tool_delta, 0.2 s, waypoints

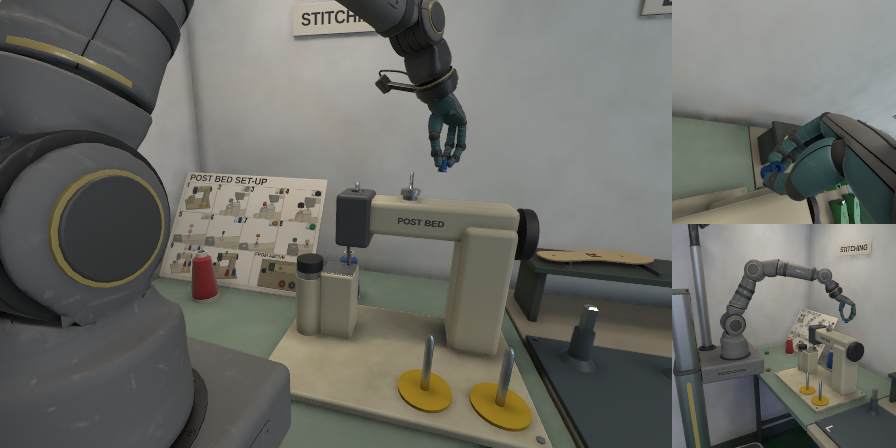R 194 32 560, 0 100 0, 86 0 52, 9, tips 12 26 104, 20 47 106, 5 48 105. Base. Camera 367, 1 27 96, 100 -2 0

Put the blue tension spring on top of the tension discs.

R500500500500500500491t501506499i500498499m500497499 B454502500
